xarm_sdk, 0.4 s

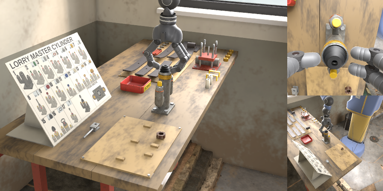R 723 -167 162, 0 -1 -100, -93 36 -1, 46, tips 0 -35 159, 15 34 160, -15 34 161. Base. Camera 775 1106 629, 2 -91 -41, -100 -3 2
arm.set_servo_cartesian([722.8, -167.2, 162.0, -179.7, -0.7, -110.9])
arm.set_gripper_position(258)
arm.move_thumb(0.0, -35.1, 158.9)
arm.move_index(15.2, 33.6, 160.4)
arm.move_middle(-15.2, 33.7, 160.5)
base.move(0.0, 0.0, 0.0)

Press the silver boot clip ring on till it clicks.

arm.set_servo_cartesian([722.5, -167.1, 162.0, -179.6, -0.7, -110.8])
arm.set_gripper_position(199)
arm.move_thumb(0.0, -29.0, 157.9)
arm.move_index(15.2, 28.2, 159.3)
arm.move_middle(-15.2, 27.6, 159.5)
